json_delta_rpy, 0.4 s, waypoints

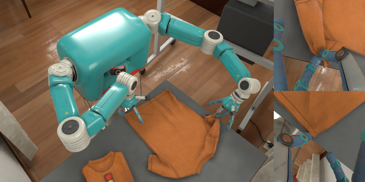R 294 -103 871, 0 0 -100, -1 -100 0, 40, tips 0 -26 123, 95 0 110, 0 27 123, -95 0 110. L 596 206 830, -14 -46 -88, -30 -83 48, 0, tips 0 8 122, 76 0 122, 0 -4 119, -76 0 122. Base. Camera 760 -471 1841, -43 39 -81, 68 74 0

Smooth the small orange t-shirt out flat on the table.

{"right": {"position": {"x": -0.1, "y": -0.2, "z": -0.3}, "grip": 0.32, "thumb": {"thumb_x": 0.0, "thumb_y": 0.1, "thumb_z": 0.2}, "index": {"index_x": 2.1, "index_y": 0.0, "index_z": -2.0}, "middle": {"middle_x": 0.0, "middle_y": -0.6, "middle_z": 0.1}, "ring": {"ring_x": -2.1, "ring_y": 0.0, "ring_z": -2.0}}, "left": {"position": {"x": 1.7, "y": 7.1, "z": -17.2}, "rotation": {"roll": -1.7, "pitch": 0.4, "yaw": -0.9}, "thumb": {"thumb_x": 0.0, "thumb_y": -12.2, "thumb_z": -7.7}, "index": {"index_x": 0.7, "index_y": 0.0, "index_z": -0.3}, "middle": {"middle_x": 0.0, "middle_y": 13.3, "middle_z": -9.0}}, "base": {"forward": 0.2, "left": 0.0, "turn_left": 0.0}}
